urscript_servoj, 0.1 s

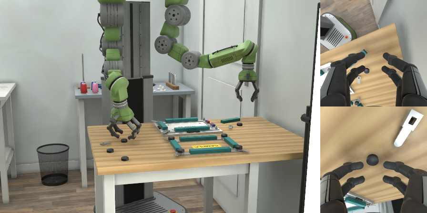R joints 26 -25 64 56 137 138 -110, 373 -302 17, -15 24 -96, -84 -55 0, 40, tips 18 -28 131, 18 28 131, -18 28 131, -18 -29 131. L joints 30 -24 74 58 54 -140 -111, 414 392 117, 0 0 -100, 71 71 0, 41, tips 19 29 147, 18 -28 147, -18 -28 146, -18 29 146. Torso joints 750. Base. Camera 1862 -1165 509, -80 56 -20, 57 82 0
servoj([0.4620, -0.4402, 1.1085, 0.9690, 2.3826, 2.4004, -1.9227]) # right
rq_move(174) # right
set_thumb([0.018, -0.028, 0.131]) # right
set_index([0.018, 0.028, 0.131]) # right
set_middle([-0.018, 0.028, 0.131]) # right
set_ring([-0.018, -0.029, 0.131]) # right
servoj([0.5307, -0.4133, 1.2950, 1.0209, 0.9464, -2.4482, -1.9432]) # left
rq_move(171) # left
set_thumb([0.019, 0.029, 0.147]) # left
set_index([0.018, -0.028, 0.147]) # left
set_middle([-0.018, -0.028, 0.146]) # left
set_ring([-0.018, 0.029, 0.146]) # left
set_torso([0.750])
set_base([0.000, 0.000, 0.0000])

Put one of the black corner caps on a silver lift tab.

servoj([0.4605, -0.4360, 1.0963, 0.9715, 2.3909, 2.3879, -1.9139]) # right
rq_move(177) # right
set_thumb([0.018, -0.025, 0.131]) # right
set_index([0.018, 0.025, 0.131]) # right
set_middle([-0.018, 0.025, 0.131]) # right
set_ring([-0.018, -0.026, 0.131]) # right
rq_move(170) # left
set_index([0.018, -0.029, 0.147]) # left
